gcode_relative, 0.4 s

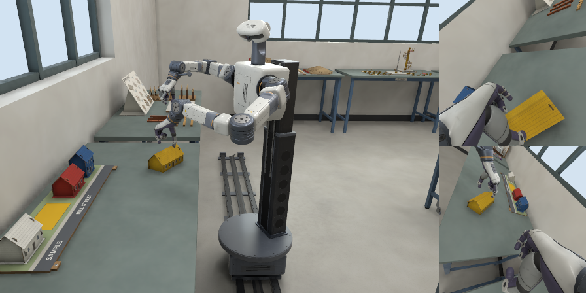R 432 -319 214, 0 0 -100, 83 56 0, 24, tips 16 19 106, 17 74 107, 6 43 74, -9 40 66, -21 39 59. L 545 37 116, 0 0 -100, -59 80 0, 47, tips 15 -4 124, 15 -90 124, 6 -43 75, -9 -40 66, -21 -40 60. Base. Camera 918 1499 673, -38 -85 -36, -92 40 2

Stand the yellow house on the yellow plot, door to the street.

T1 G91 G1 X0.0 Y0.0 Z0.0 A0.0 B0.0 C0.0 S24.1
T2 G91 G1 X0.0 Y0.0 Z0.0 A0.0 B0.0 C0.0 S96.0
T2 M100 (thumb) 0.0 13.3 -0.3
T2 M100 (index) 5.1 -13.2 0.2
T2 M100 (middle) -2.4 -55.3 46.3
T2 M100 (ring) -3.5 -58.7 55.5
T2 M100 (little) -6.1 -46.7 48.0
